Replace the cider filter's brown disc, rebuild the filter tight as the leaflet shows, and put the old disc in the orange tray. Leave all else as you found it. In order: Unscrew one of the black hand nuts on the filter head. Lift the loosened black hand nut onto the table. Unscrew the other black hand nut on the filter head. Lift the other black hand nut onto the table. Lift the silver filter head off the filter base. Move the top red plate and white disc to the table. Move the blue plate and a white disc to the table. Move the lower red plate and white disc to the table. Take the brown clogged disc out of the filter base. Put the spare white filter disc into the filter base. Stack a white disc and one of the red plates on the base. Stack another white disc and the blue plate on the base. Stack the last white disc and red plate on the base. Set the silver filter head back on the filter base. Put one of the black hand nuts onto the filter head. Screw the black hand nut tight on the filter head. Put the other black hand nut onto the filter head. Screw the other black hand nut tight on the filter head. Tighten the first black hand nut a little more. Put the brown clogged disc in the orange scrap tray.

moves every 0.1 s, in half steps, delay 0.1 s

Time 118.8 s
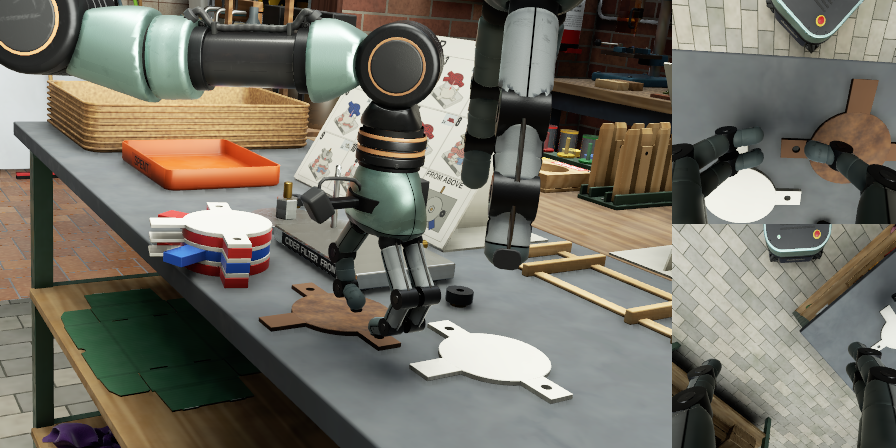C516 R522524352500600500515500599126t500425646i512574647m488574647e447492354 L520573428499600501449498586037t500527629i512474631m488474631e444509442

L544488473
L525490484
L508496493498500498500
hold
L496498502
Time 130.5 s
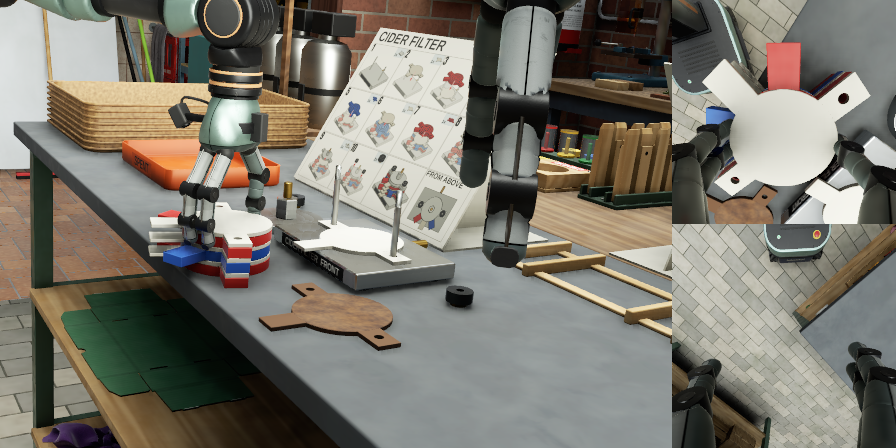C516 R522524352500600500515500599126t500425646i512574647m488574647e447492354 L474569487500600500546500589095t500557646i512444647m488445647e400499513

L532454508500494500500
L559440516500488500500
L579432521502484500500
L591430526502482500500
L599436526500482500500
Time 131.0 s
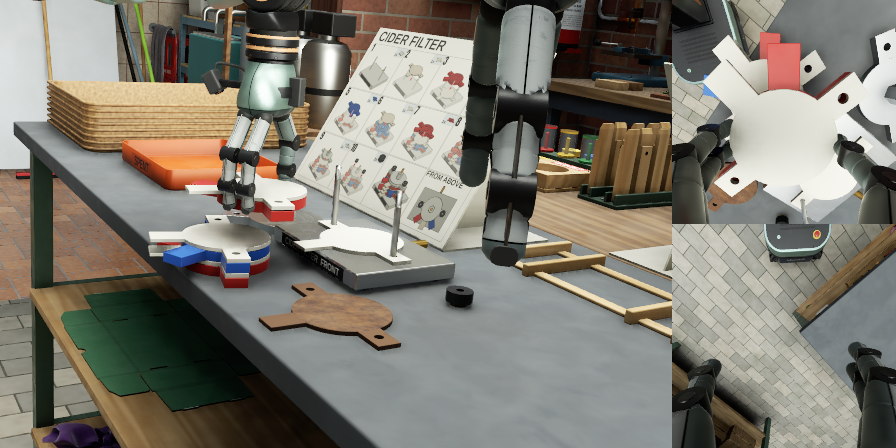C516 R522524352500600500515500599126t500425646i512574647m488574647e447492354 L489556491500600500537500593095t500557646i512444647m488445647e415498514

L599448526500480500500
L587474524500482500500
L571494520502486498500
L545506511502492498500
L520508503502496498500
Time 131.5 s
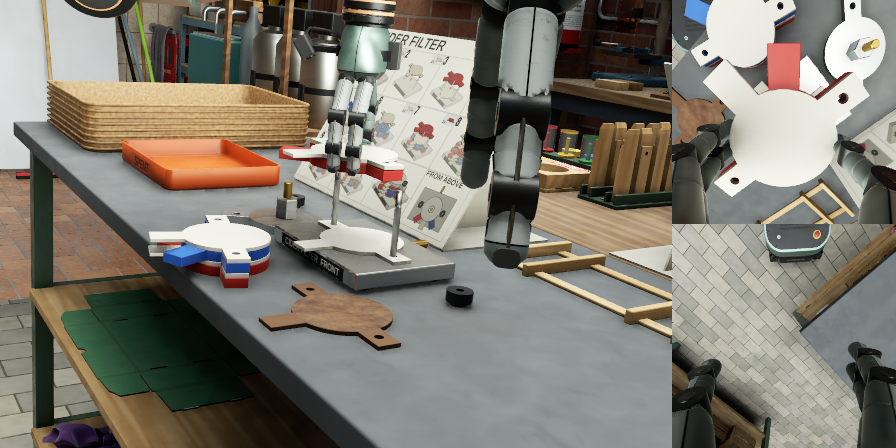C516 R522524352500600500515500599126t500425646i512574647m488574647e447492354 L513548498499600499522501598095t500557646i512444647m488445647e435500503

L502504500
L496500500
hold
hold
L498504498502500500500
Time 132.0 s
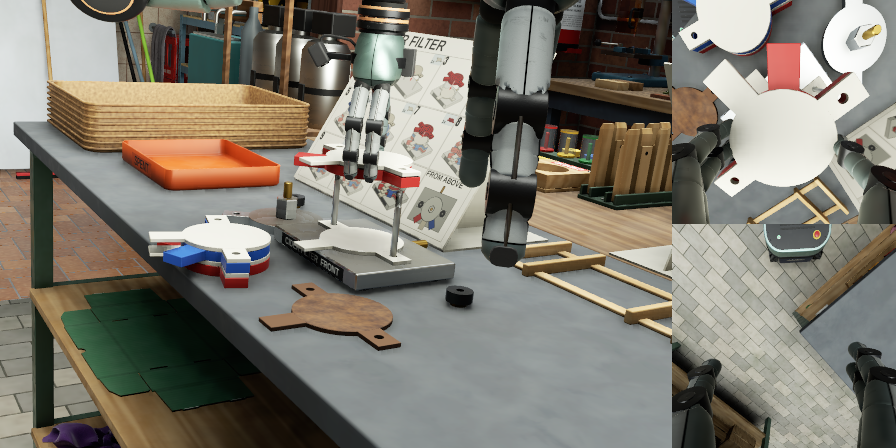C516 R522524352500600500515500599126t500425646i512574647m488574647e447492354 L514549499500600500521500598095t500557646i512444647m488445647e435501502

L498510498504502502500
L498512498
L498514500
L498518498
L496524498
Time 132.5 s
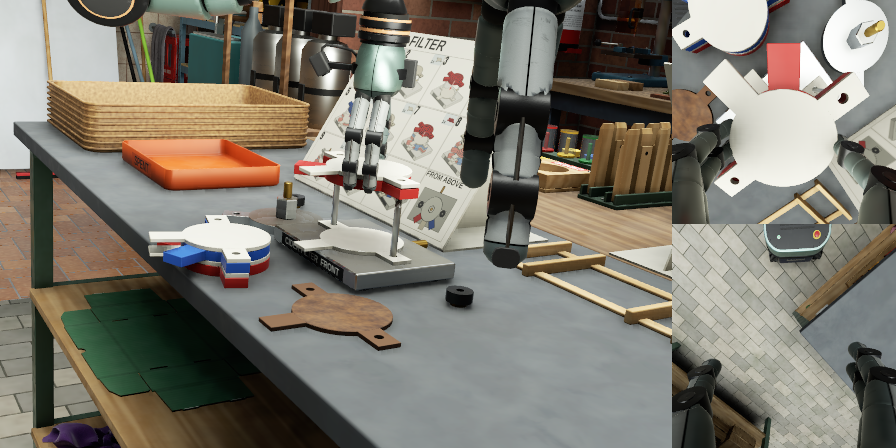C516 R522524352500600500515500599126t500425646i512574647m488574647e447492354 L515553499499600502522499598095t500557646i512444647m488445647e436502500

L496536500
L498550500
L498554498
L498552498
L496536498
